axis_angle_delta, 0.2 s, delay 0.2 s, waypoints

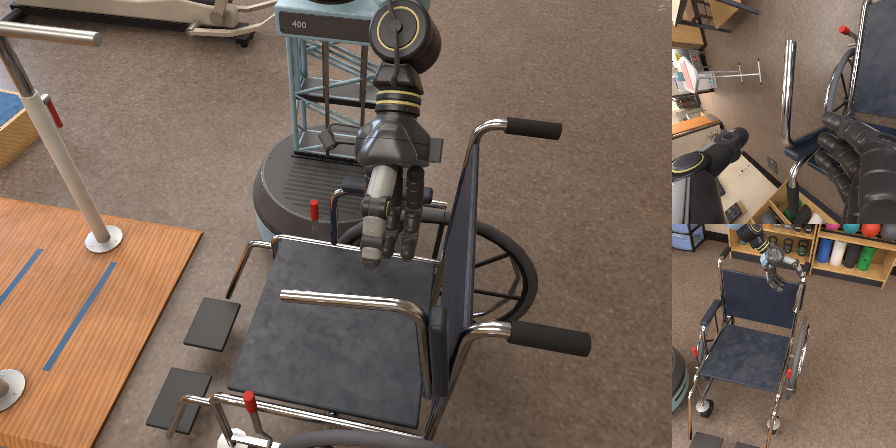R 898 254 989, 69 3 -72, -72 11 -69, 94, tips 0 -60 176, 30 57 178, 0 57 178, -30 57 178. Camera 1340 286 1523, -65 -14 -74, -21 98 0

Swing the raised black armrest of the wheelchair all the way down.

position: 0.5 -0.1 -0.7; rotation: -0.24 -0.79 -0.57 0.2; gripper: 9.0; thumb: 0.0 0.3 0.0; index: 0.0 -0.4 0.0; middle: 0.0 -0.4 0.0; ring: 0.0 -0.4 0.0
